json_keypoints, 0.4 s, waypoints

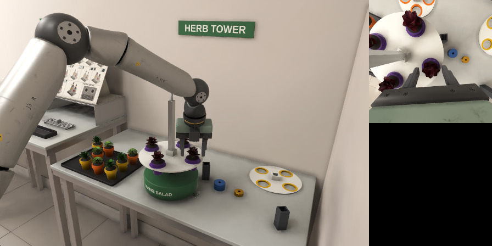R 635 -125 165, 19 10 -98, 49 -87 0, 58. Base. Camera -58 -470 560, 82 45 -35, 49 -87 2
{"arm": {"points": [611.5, -137.2, 282.3, 615.4, -90.6, 165.0, 653.9, -158.8, 165.3]}, "base": [0.0, 0.0, 0.000]}

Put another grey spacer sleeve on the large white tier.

{"arm": {"points": [627.8, -185.9, 324.9, 631.7, -139.4, 207.6, 670.1, -207.6, 208.0]}, "base": [0.0, -0.2, 0.000]}
